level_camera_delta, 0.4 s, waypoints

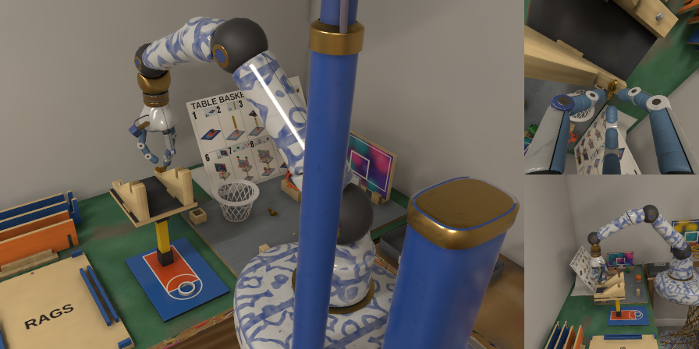R -239 614 1065, 1 100 1, -58 0 81, 22, tips 0 -19 146, 17 10 147, -16 9 146. Base. Camera 1657, 1 53 85, 100 -1 0

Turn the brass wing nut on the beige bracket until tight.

R491501500498390500501t500500500i500500500m500500500 B500500500
